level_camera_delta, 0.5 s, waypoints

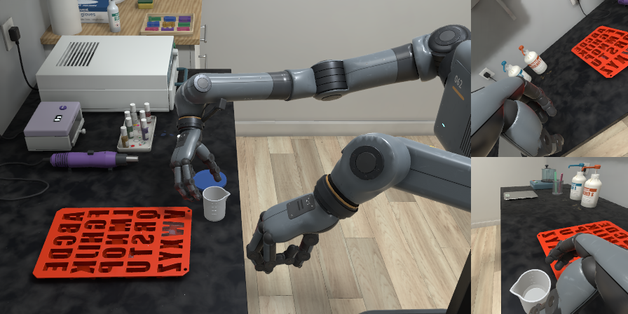R -59 729 943, 46 83 -32, -58 1 -82, 69, tips 17 4 124, 27 89 125, 6 90 125, -13 40 67. L 82 562 546, 0 100 0, 100 0 4, 29, tips 17 -24 123, 26 -70 124, 6 -70 124, -13 -40 67. Camera 808, 1 57 82, 100 -2 0

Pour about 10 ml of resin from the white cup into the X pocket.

R518530487500499500498t500501500i500499500m500499500r500500501 L500500500500500500501t500500500i500500500m500500500r500500500
